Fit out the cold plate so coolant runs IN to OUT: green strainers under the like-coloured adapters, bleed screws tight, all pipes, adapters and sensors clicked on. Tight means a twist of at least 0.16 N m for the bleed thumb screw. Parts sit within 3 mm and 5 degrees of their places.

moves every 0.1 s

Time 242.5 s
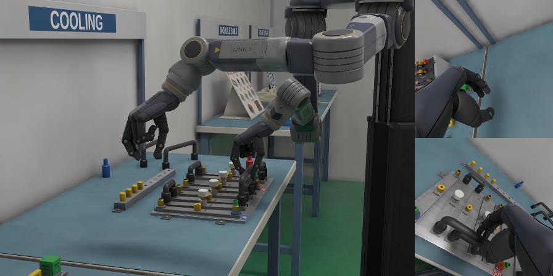C511 R527594613499600500404499526015t515531624i524561626m506561626r491540559l479539554e576575674 L468569545500600500597500524026t515474624i524433626m507432626r491460565l478462559e562516511

R500494502t500497500i501504500m500504500
R500486504500501500500t500495500i500506500m500506500r500500502l500500502
R496480513t500497500r500501503l500500503
R489479528500502500500r500501503l500500503
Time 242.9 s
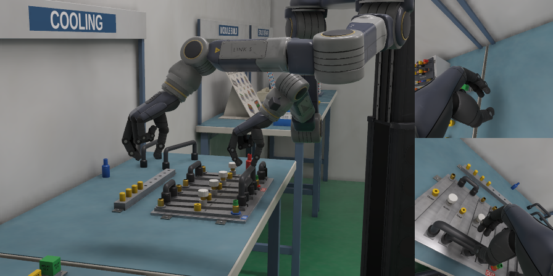C511 R525588617499600500404499528025t515527624i524567626m506567626r491540562l478539556e577575673 L468569545500600500597500524026t515474624i524433626m507432626r491460565l478462559e562516511

R483483541500503500500r499501503l500500503
R481489548500503500500r500500502
R481494550500503500500r500500502l500500502
R481497549500503500500r500500502e498496535
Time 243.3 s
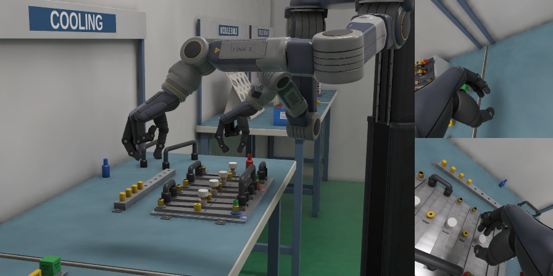C511 R517583637500600500405500532025t515527624i524567626m506567626r490541565l478539559e576575684 L468569545500600500597500524026t515474624i524433626m507432626r491460565l478462559e562516511

R480499549500503500500l501500501
R480500548500503500500
R481502549500504500500
R481502549500503501500e511490527
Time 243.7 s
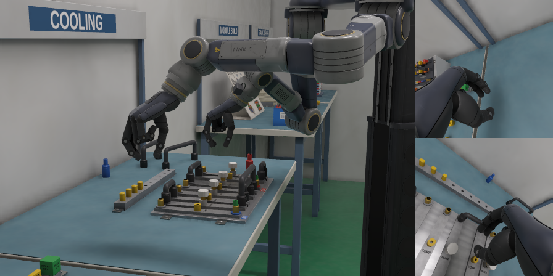C511 R508584659500600500407500537025t515527624i524567626m506567626r490541566l479539560e578572698 L468569545500600500597500524026t515474624i524433626m507432626r491460565l478462559e562516511

R480503549501503501500e512490522
R480504549500503500500e513492515
R481504548500503500500e512494509
R481504548500503501500e509497504
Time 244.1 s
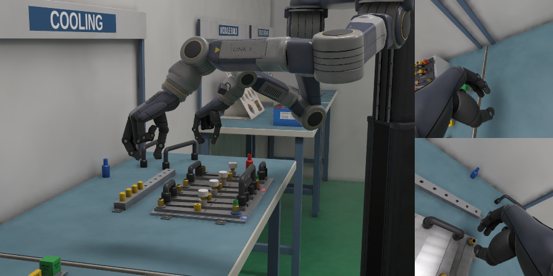C511 R498586680500600500409500541025t515527624i524567626m506567626r490541566l479539560e584568706 L468569545500600500597500524026t515474624i524433626m507432626r491460565l478462559e562516511

R481505548500504501500e505499501
R481505548e500499501
R481505548500503500500e495498504
R480506548501504500500e491497509
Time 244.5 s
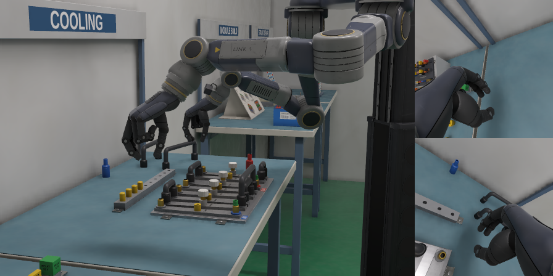C511 R490588701500600499411500545025t515527624i524567626m506567626r490541566l479539560e584567707 L468569545500600500597500524026t515474624i524433626m507432626r491460565l478462559e562516511

R480507548501504501500e490494514
R481506548500503501500
R481506548500503501500
R481507547500503501500
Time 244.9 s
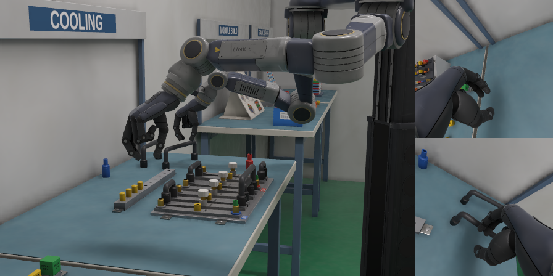C511 R482591720500600500413500549025t515527624i524567626m506567626r490541566l479539560e580564715 L468569545500600500597500524026t515474624i524433626m507432626r491460565l478462559e562516511

R484506540500503500500
R489504529501502500500
R494502517501501501500
R498500507
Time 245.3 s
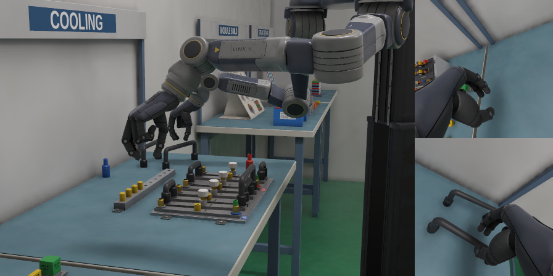C511 R476593734500600500414500551025t515527624i524567626m506567626r490541566l479539560e576560721 L468569545500600499597500524026t515474624i524433626m507432626r491460565l478462559e562516511

hold
hold
R502500499
R502504499
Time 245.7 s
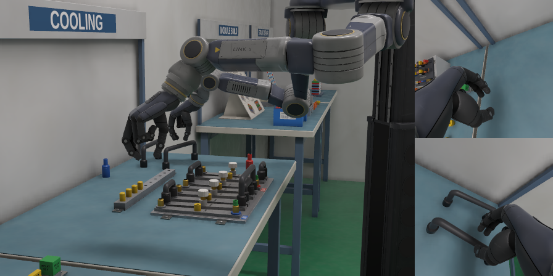C511 R476593734499600500414499551025t515527624i524567626m506567626r490541566l479539560e576560721 L468569545500600500597500524026t515474624i524433626m507432626r491460565l478462559e562516511

R502510499
R501514499
R501515499500501500500
R501512500
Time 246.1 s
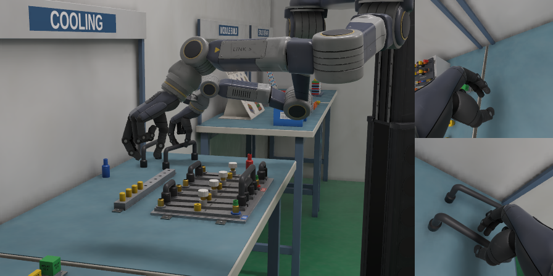C511 R476600733500600500415500552025t515527624i524567626m506567626r490541566l479539560e576561719 L468569545500600500597500524026t515474624i524433626m507432626r491460565l478462559e562516511

R501505500
hold
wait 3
R501499499
R501498499
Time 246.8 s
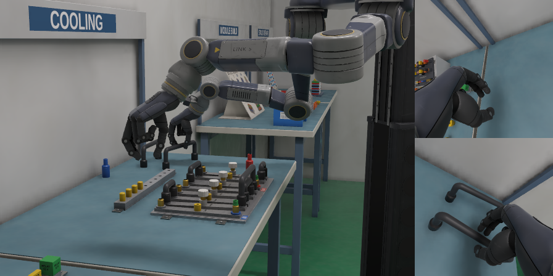C511 R476600733500600500415500552025t515527624i524567626m506567626r490541566l479539560e577562719 L468569545500600500597500524026t515474624i524433626m507432626r491460565l478462559e562516511

hold
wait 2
Rt500504501i500494500m500494500
hold
Rt500505500i500494500m500494500
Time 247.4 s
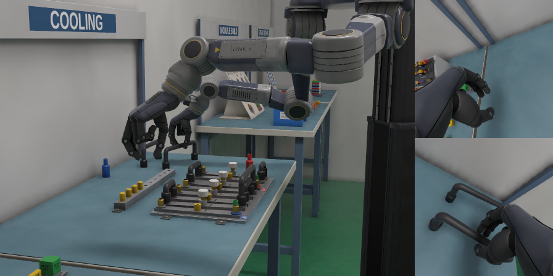C511 R476600733500600500415500552018t515529625i524563626m506563626r490541566l479539560e577562719 L468569545500600500597500524026t515474624i524433626m507432626r491460565l478462559e562516511

Rt500506500i500494500m500494500
Rt500506500i500494500m500494500
Rt500502499i500497499m500498499
Rt501506498m500498498r500500499l500500499
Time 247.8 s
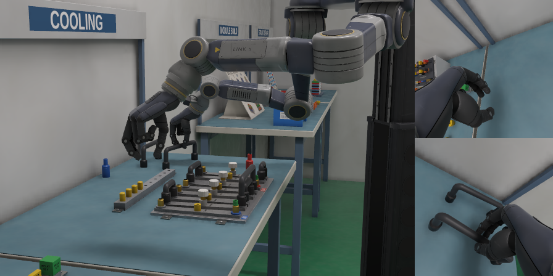C511 R476600733500600500415500552012t515531626i524558626m506559626r490541566l479539560e577561719 L468569545500600500597500524026t515474624i524433626m507432626r491460565l478462559e562516511

Rt501510496i499497498m500497497r500500497l500500497
R502494498500499500500
R502485494t501509498i499495499m500496499r500500497l501500497
R504477484501498500500t501508498r500500497
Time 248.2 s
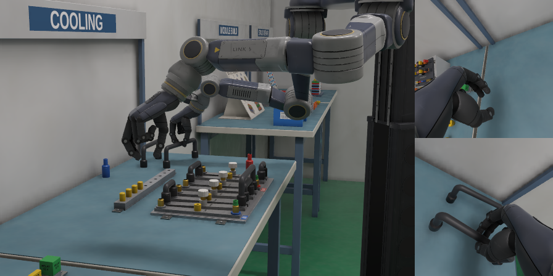C511 R476597732500600500414500551011t515533624i524559625m506559625r490541563l479539557e577561719 L468569545500600500597500524026t515474624i524433626m507432626r491460565l478462559e562516511

R507474469500496500500m500495499l500500498
R510475457500495500500r500500497l500500498
R511479451500494500500
R511484449500494500500r500501498l500501498e495508489
